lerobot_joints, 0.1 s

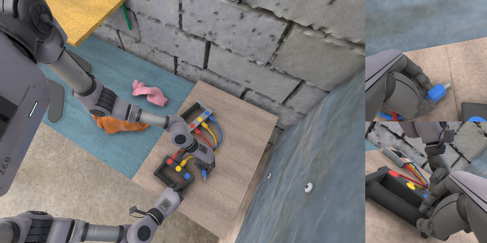R joints -10 -3 70 -105 50 72, 372 -23 34, 23 38 -90, 47 77 44, 10, tips 15 37 124, 22 61 125, 5 63 125, -11 40 62, -27 38 57. L joints 2 0 68 -143 31 158, 489 83 24, 7 -36 -93, -100 4 -9, 9, tips 13 -34 124, 22 -62 126, 5 -54 123, -12 -42 56, -28 -40 51. Torso joints 613. Base. Camera 433 -95 917, -7 40 -91, 99 14 -2
{"right_j1.pos": -10.1, "right_j2.pos": -3.1, "right_j3.pos": 70.0, "right_j4.pos": -104.8, "right_j5.pos": 50.1, "right_j6.pos": 72.0, "right_grip.pos": 10, "right_thumb_x.pos": 15.4, "right_thumb_y.pos": 37.2, "right_thumb_z.pos": 123.6, "right_index_x.pos": 21.7, "right_index_y.pos": 60.7, "right_index_z.pos": 125.5, "right_middle_x.pos": 5.0, "right_middle_y.pos": 63.2, "right_middle_z.pos": 125.3, "right_ring_x.pos": -11.4, "right_ring_y.pos": 40.2, "right_ring_z.pos": 62.4, "right_little_x.pos": -27.3, "right_little_y.pos": 38.4, "right_little_z.pos": 56.6, "left_j1.pos": 1.7, "left_j2.pos": -0.2, "left_j3.pos": 67.6, "left_j4.pos": -143.1, "left_j5.pos": 31.0, "left_j6.pos": 158.4, "left_grip.pos": 9, "left_thumb_x.pos": 13.3, "left_thumb_y.pos": -34.4, "left_thumb_z.pos": 123.8, "left_index_x.pos": 21.8, "left_index_y.pos": -62.3, "left_index_z.pos": 126.4, "left_middle_x.pos": 5.0, "left_middle_y.pos": -54.2, "left_middle_z.pos": 123.4, "left_ring_x.pos": -11.7, "left_ring_y.pos": -41.9, "left_ring_z.pos": 56.0, "left_little_x.pos": -27.6, "left_little_y.pos": -39.6, "left_little_z.pos": 51.2, "t1.pos": 612.7, "forward.pos": 0.0, "left.pos": 0.0, "turn_left.pos": 0.0}

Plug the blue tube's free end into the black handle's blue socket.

{"right_j1.pos": -9.9, "right_j2.pos": -3.1, "right_j3.pos": 68.7, "right_j4.pos": -105.4, "right_j5.pos": 49.4, "right_j6.pos": 71.6, "right_grip.pos": 0, "right_thumb_x.pos": 15.5, "right_thumb_y.pos": 41.3, "right_thumb_z.pos": 122.4, "right_index_x.pos": 21.5, "right_index_y.pos": 56.1, "right_index_z.pos": 124.5, "right_middle_x.pos": 5.0, "right_middle_y.pos": 57.7, "right_middle_z.pos": 123.7, "right_ring_x.pos": -11.4, "right_ring_y.pos": 40.2, "right_ring_z.pos": 62.3, "right_little_x.pos": -27.0, "right_little_y.pos": 38.5, "right_little_z.pos": 56.6, "left_j1.pos": 1.2, "left_j2.pos": 0.8, "left_j3.pos": 71.9, "left_j4.pos": -142.8, "left_j5.pos": 35.9, "left_j6.pos": 158.0, "left_grip.pos": 0, "left_thumb_x.pos": 16.3, "left_thumb_y.pos": -45.4, "left_thumb_z.pos": 120.8, "left_index_x.pos": 20.8, "left_index_y.pos": -51.3, "left_index_z.pos": 123.4, "left_middle_x.pos": 5.0, "left_middle_y.pos": -51.0, "left_middle_z.pos": 122.0, "left_ring_x.pos": -11.5, "left_ring_y.pos": -41.9, "left_ring_z.pos": 55.8, "left_little_x.pos": -27.5, "left_little_y.pos": -40.1, "left_little_z.pos": 50.9, "t1.pos": 612.1, "forward.pos": 0.0, "left.pos": 0.0, "turn_left.pos": 0.0}
